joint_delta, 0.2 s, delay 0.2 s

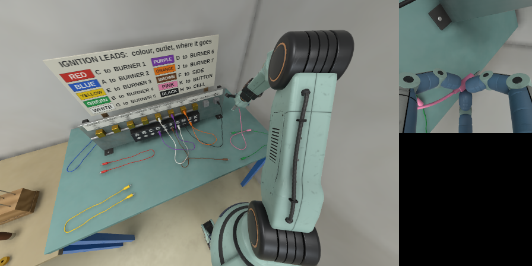R joints 29 31 101 37 10 2, 568 -300 994, 53 -22 -82, 30 -85 43, 10, tips 0 -15 132, 8 4 129, -13 7 132. Torso joints 301. Base. Camera 40 181 1547, 57 -24 -78, -38 -92 0

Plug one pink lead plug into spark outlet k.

R432388674215353824490t500507496i498500499m508493493 B500500500
